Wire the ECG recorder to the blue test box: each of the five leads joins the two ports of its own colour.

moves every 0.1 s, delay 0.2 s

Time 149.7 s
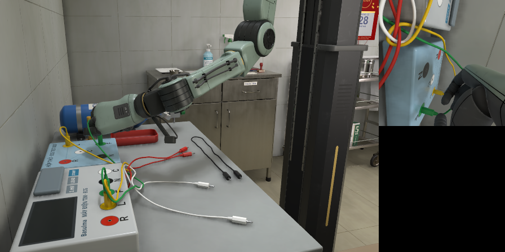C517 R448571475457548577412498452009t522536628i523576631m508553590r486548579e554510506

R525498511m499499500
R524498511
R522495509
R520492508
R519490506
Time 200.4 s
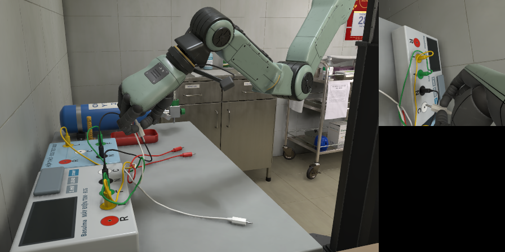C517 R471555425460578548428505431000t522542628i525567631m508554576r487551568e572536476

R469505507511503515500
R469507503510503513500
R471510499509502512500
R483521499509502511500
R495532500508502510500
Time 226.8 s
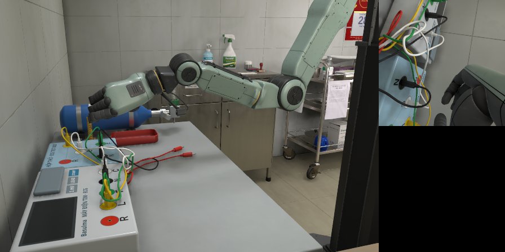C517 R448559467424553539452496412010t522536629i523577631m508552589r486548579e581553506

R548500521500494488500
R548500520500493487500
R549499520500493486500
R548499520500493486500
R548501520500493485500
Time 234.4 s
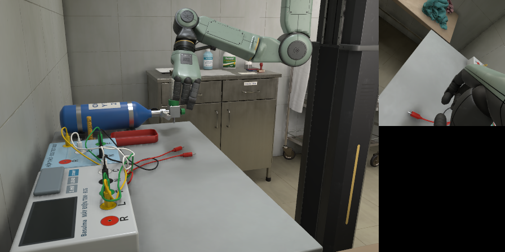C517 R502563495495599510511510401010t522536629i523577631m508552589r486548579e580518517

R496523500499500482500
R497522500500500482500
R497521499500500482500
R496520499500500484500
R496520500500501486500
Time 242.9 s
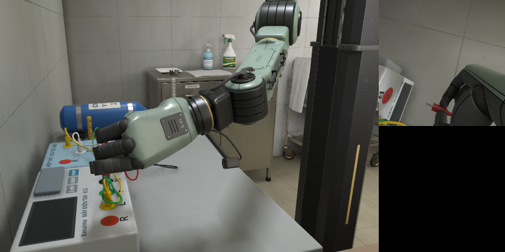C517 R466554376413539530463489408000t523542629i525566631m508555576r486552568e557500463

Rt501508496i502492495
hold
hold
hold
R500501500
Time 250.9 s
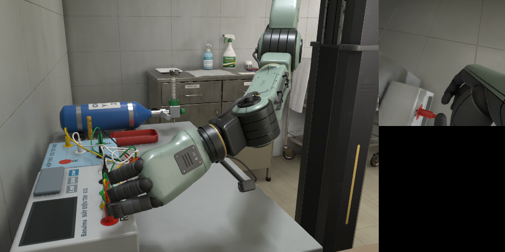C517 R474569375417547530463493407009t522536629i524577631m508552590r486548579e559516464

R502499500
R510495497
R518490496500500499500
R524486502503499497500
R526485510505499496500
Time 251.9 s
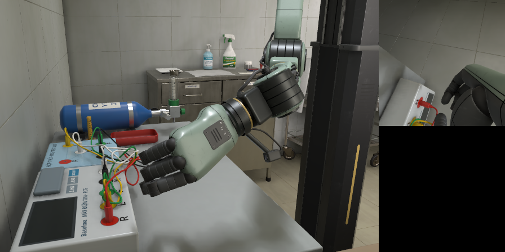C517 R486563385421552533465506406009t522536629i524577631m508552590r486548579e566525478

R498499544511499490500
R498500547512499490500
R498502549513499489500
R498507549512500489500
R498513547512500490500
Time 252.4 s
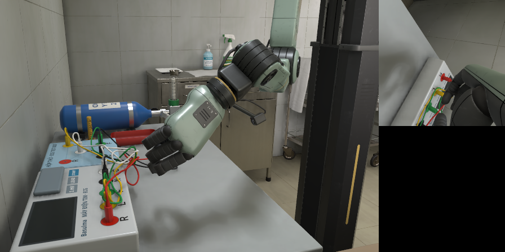C517 R486563409430558541472531409009t522536629i524577631m508552590r486548579e567529491

R498522543511499491500
R499529538509500492500
R499529528506500495500
R499524518504500497500
R500513508
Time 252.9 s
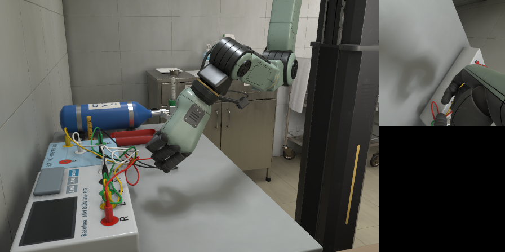C517 R486574433439561551481551416009t522536629i524577631m508552590r486548579e569531500

hold
hold
R500500501
hold
R500495500e500496500
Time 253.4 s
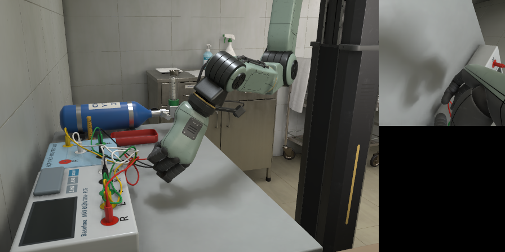C517 R486579436440560553482554418009t522536629i524577631m508552590r486548579e569531501

R500488500e500488500
R500481500e500481500
R500476500e500479500
R500474500e500479499
R500476500e500479499
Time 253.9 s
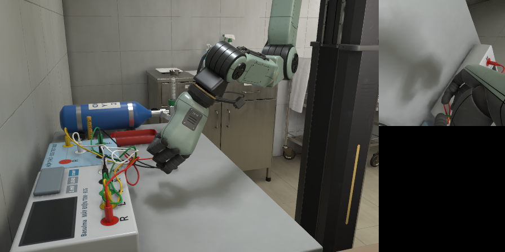C517 R486570436440560553482554418009t522536629i524577631m508552590r486548579e569524501

R500479500e500479500
R500480500e500479500
R500481500e500479500
R500485500e500480500
R500492500e500486500
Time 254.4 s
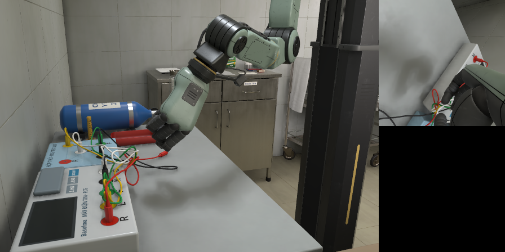C517 R486558436440561553482554418009t522536629i524577631m508552590r486548579e569513501

R500498500
hold
hold
hold
hold
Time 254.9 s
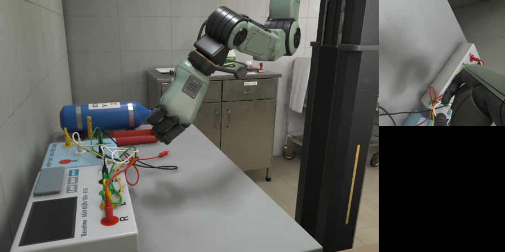C517 R486556436440561553482554418009t522536629i524577631m508552590r486548579e569509501

B506500500
B518500500
B531500500
B537500500
B534500500
B523500500
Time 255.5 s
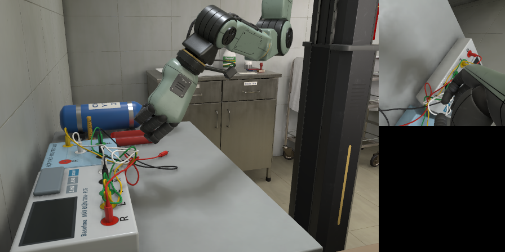C517 R475556434440560552482554418009t522536629i524577631m508552590r486548579e558509500

hold
hold
hold
hold
hold
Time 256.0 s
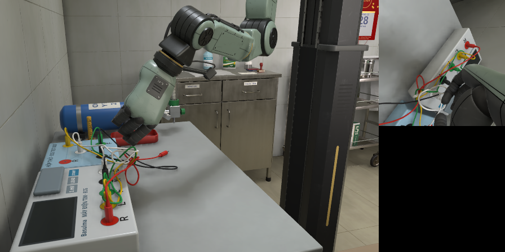C517 R470556434440560553482554418009t522536629i524577631m508552590r486548579e552509499

hold
hold
hold
hold
hold
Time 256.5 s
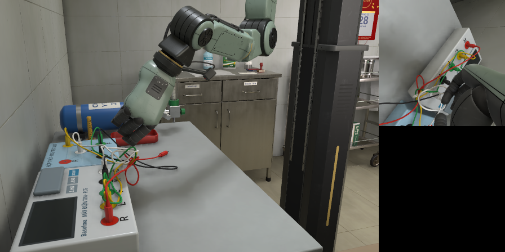C517 R469556434440560553482554418009t522536629i524577631m508552590r486548579e552509499

R501501511
R504500524
R508499539
R510499549
R510500553
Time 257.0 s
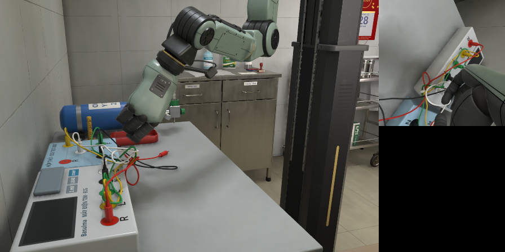C517 R471556443440561552482553417009t522536629i524577631m508552590r486548579e557510507

R509501552
R509501549500500499500
R509501546500499496500
R506503539500498491500
R504504530499497486500
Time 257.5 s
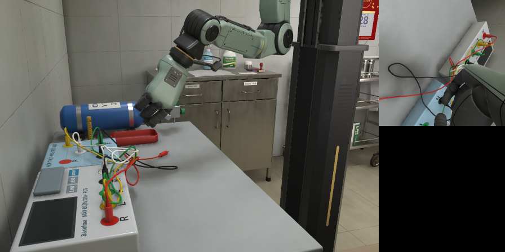C517 R476557471441563551485553417009t522536629i524577631m508552590r486548579e573510525

R502506522499496483500
R500508518499496482500
R500510517499496482500
R500510515499496482500
R499511513499496481500
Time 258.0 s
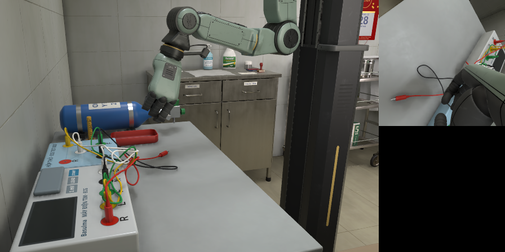C517 R479561484460580544508551415009t522536629i524577631m508552590r486548579e572510519

R499513511498496481500
R498514510498496482500
R498514509498495482500
R498515508499495482500
R498516507499496482500
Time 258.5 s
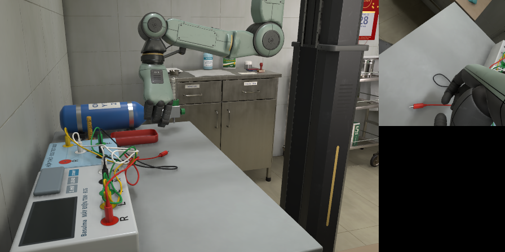C517 R479569490486591538532541415009t522536629i524577631m508552590r486548579e556511513

R498516507498496482500
R498517506498496483500
R498518505498496484500
R499517505499496486500
R499516504499497487500
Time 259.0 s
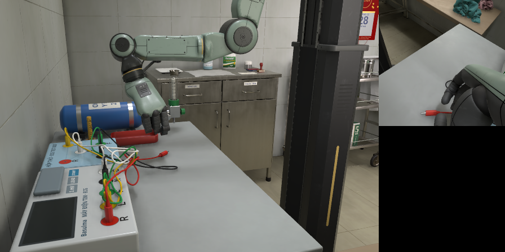C517 R480579494514593535551524417009t522536629i524577631m508552590r486548579e536507510

R499516503499497489500
R498516503499498491500
R499515502499498492500
R500514501499499495500
R500512501499499498500
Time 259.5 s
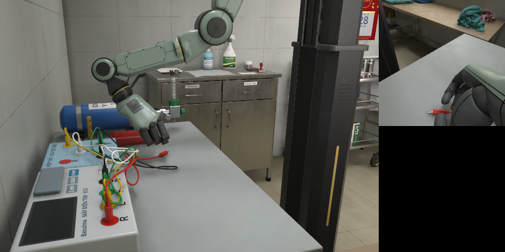C517 R480587496532588534559510420009t522536629i524577631m508552590r486548579e517500508

R500507501
R500501500500500500500
hold
R500500500
R500501500500499500500
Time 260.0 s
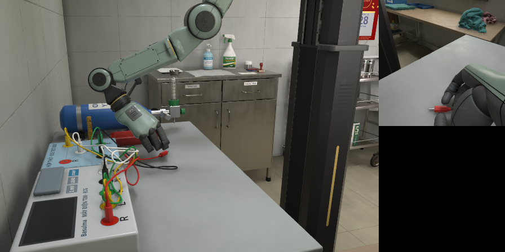C517 R480591496533588534559509420009t522536629i524577631m508552590r486548579e513498508

R503503497500495500500
R505505494500491500500
R506506492500490500500
R505506492500490500500
R504510496500493500500
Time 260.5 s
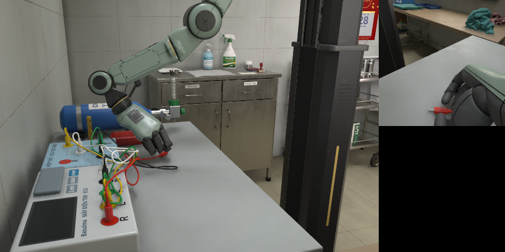C517 R482593494529588538568509427009t522536629i524577631m508552590r486548579e512497505

R501513499
R500512500
R499509500
hold
hold
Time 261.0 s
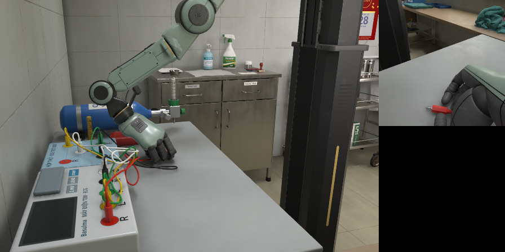C517 R483598493528588540572508431009t522536629i524576630m508552590r486548579e506493502

hold
Ri499501502
hold
Rt500502500i499498501
Rt500504500i500496501
Rt500504500
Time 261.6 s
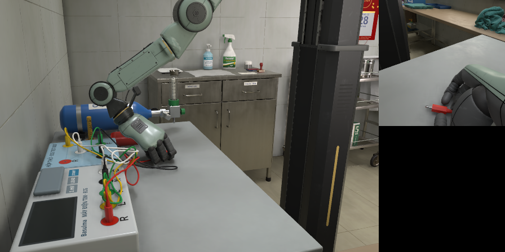C517 R483598493527588539572508431008t522536629i524576630m508552590r486548579e505493502

Rt500503500i500496501
Ri500496501
Rt500502500
Rt500499500i500501501
Rt500503498i500498499m500500499r500500499
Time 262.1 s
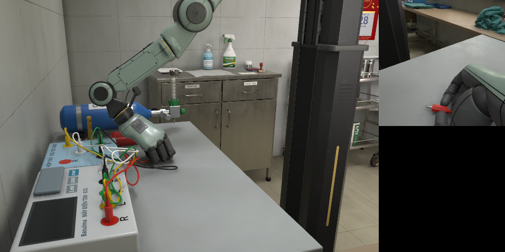C517 R483598492527588539572508431001t522540629i524570630m508552590r486548579e505493502

Rt501507497i501494498m500499496r500500496
R500502501t501509496i501492497
R500500501m500500496r500500496
R500496501m500500496r500500497
R500490500t501508496i501493497m500500496r500500497
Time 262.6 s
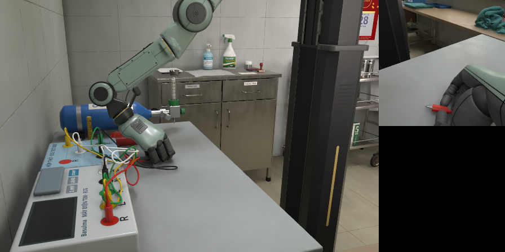C517 R482598492527588539572508431000t522542628i525568629m508551586r486548576e506493502

R500485500t501506497i501495498m500500496r500501497
R501486500t501507497i501494498m500500496r500501497
R501493500t501508497i501493497m500500496r500501497
Rm500500497r500501497
Rt500506498i501495498m500501497r500501497
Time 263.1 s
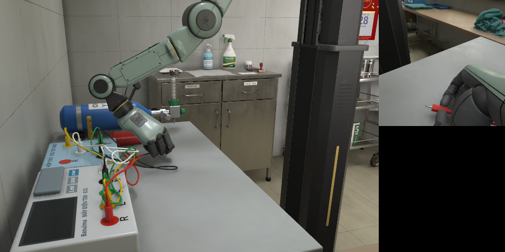C517 R483593493527588539572509431000t523542628i525568630m508552580r486549571e513498504

Rt500503498i500497499r500501498
R500497500t500506497i501495498m500502499
R500492500500501501500t501508496i501493496r500501500
R500490499501502504500
R502490499502504507500t501510496i502491496
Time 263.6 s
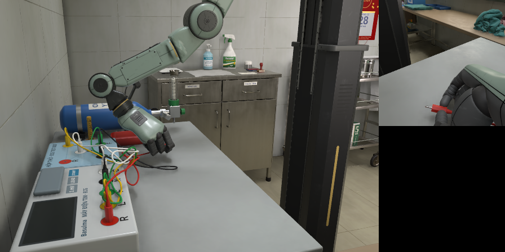C517 R482592493527588539572509431000t522542629i524568630m508553576r486551568e515499504

R502490498503505509500t501512495i502489495m500500499
R501490498504506511500t502514494i503488494
R501489498504507513500t502515492i503486492
R501489497504508515500t502517490i503484490
R501488496504508516500t502519489i499483489
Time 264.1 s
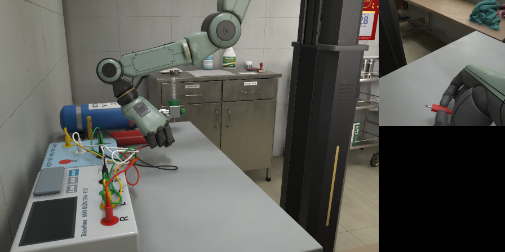C517 R482586492516589542563524426000t523543629i527568631m508554576r486551568e532506507

R501488496504508515500t504519489
R500489496504508515500t504518490
R500489495504507516500
R500489494504507516500
R499490493504508516500
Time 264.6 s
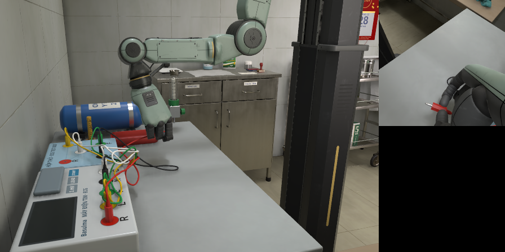C517 R481579490496588548540545420000t522543629i526568631m508554576r486551568e550510511

R499490493504508517500
R499490493503507517500
R498490493503506517500t503516491i502485491r500500499
R498490492503506517500
R498490491502506517500t504516491
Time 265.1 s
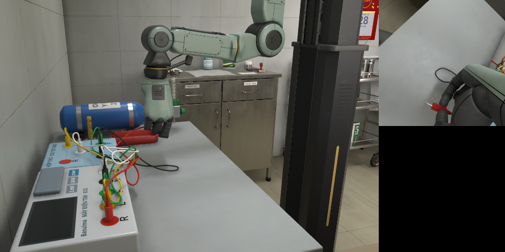C517 R480573486477579556511559420000t522543629i526568631m508554576r486551568e563511515

R497490490502506517500
R496490490502506517500t503514493i501487492
R496491489502506517500t503515492i501486492
R494490487501506517500t502511494i501490494r500501500
R494490486500505517500
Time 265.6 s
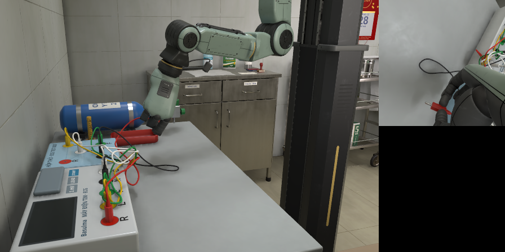C517 R477567481460566564481562424000t523543629i525568631m508554576r486551567e570510520

R493490485499505518500t502508496i501492496
R492490484499504518500t502509496i501491495
R490489481498504518500t502511495i502490494
R487489478496504517500t502513493i502488493
R484489475493502516500t502515492i503486492
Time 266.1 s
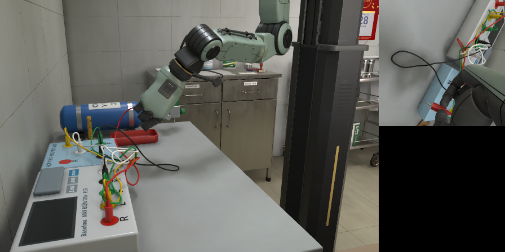C517 R473560473447551568454550427000t523543629i524568631m508554576r486552567e568510522

R481489472491501516500t502514493i502487492
R476489470489501515500t502515493
R471491467487501512500t503517491i502485490
R465494468487501510500t503518490i504483489
R459497471488501510500
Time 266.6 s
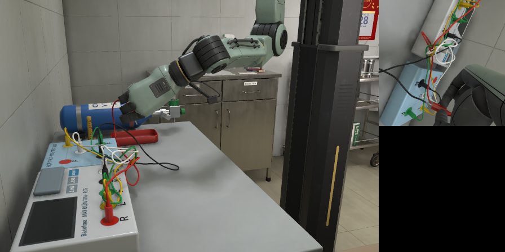C517 R461554458436544563439522424000t523543628i524568631m508554576r486552567e562511514

R456503477490501509500
R455509485493502509500
R458513495496502509500
R464517501498501508500
R470522506499501506500
